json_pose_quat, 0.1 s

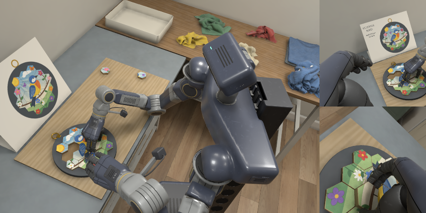R 479 -86 47, 2 1 -100, 37 93 1, 44, tips 15 15 124, 24 75 125, 7 74 126, -10 42 57, -22 40 52. L 377 217 385, -2 -50 -87, -89 41 -21, 96, tips 15 12 123, 21 -106 124, 4 -106 125, -13 -107 122, -28 -104 102. Base. Camera 345 646 1122, -11 -67 -73, -99 2 13
{"right": {"position": [0.479, -0.086, 0.047], "rotation": [0.009, 0.187, 0.982, 0.005], "gripper": 0.044, "thumb": [0.015, 0.015, 0.124], "index": [0.024, 0.075, 0.125], "middle": [0.007, 0.074, 0.126], "ring": [-0.010, 0.042, 0.057], "little": [-0.022, 0.040, 0.052]}, "left": {"position": [0.377, 0.217, 0.385], "rotation": [0.144, 0.499, -0.827, 0.216], "gripper": 0.096, "thumb": [0.015, 0.012, 0.123], "index": [0.021, -0.106, 0.124], "middle": [0.004, -0.106, 0.125], "ring": [-0.013, -0.107, 0.122], "little": [-0.028, -0.104, 0.102]}, "base": [0.000, 0.000, 0.000]}

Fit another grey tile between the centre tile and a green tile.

{"right": {"position": [0.479, -0.086, 0.048], "gripper": 0.030, "thumb": [0.015, 0.016, 0.124], "index": [0.024, 0.074, 0.125], "middle": [0.007, 0.073, 0.126], "ring": [-0.011, 0.042, 0.057], "little": [-0.021, 0.040, 0.053]}, "left": {"rotation": [0.143, 0.499, -0.827, 0.215]}}
